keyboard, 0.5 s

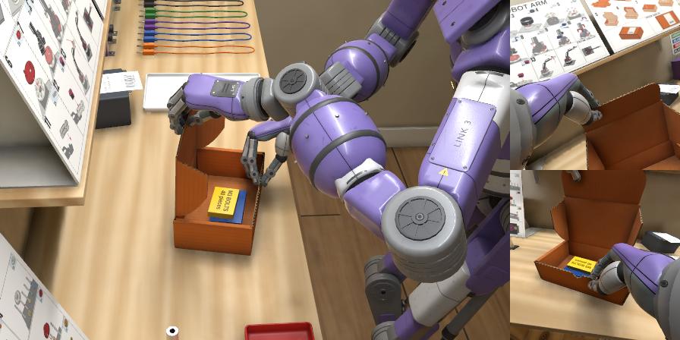R 41 853 1057, -17 86 -48, -99 -14 10, 0, tips 16 41 123, 22 53 125, 4 53 125, -12 52 121. L -86 670 980, -45 83 32, 86 50 -9, 0, tips 16 -40 124, 22 -52 126, 5 -52 124, -13 -51 122. Base. Camera 909, 2 62 79, 100 -4 0

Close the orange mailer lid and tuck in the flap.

L> d12 f18 s2 i2 j20 index 0 1 0 ring 0 -2 1
